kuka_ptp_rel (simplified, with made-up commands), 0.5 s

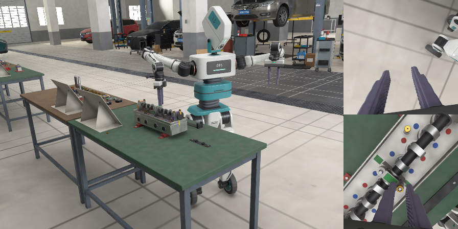R joints 63 140 -67 138 107 -78 128, 148 -470 185, 0 0 -100, -80 60 0, 21. L joints 115 74 -90 120 109 -108 3, 345 335 272, 0 0 -100, -72 -70 0, 44. Torso joints 387. Base. Camera 2135 -1108 763, -90 32 -30, 35 93 -5

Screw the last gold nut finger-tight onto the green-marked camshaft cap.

R: PTP_REL {A1 4.01, A2 -0.92, A3 0.73, A4 -10.16, A5 -0.29, A6 -8.41, A7 -7.20}
R: GRIP(23.8)
L: PTP_REL {A1 0.06, A2 -0.03, A3 0.05, A4 -0.11, A5 0.07, A6 -0.10, A7 -0.05}
SET_torso({t1 -0.8})
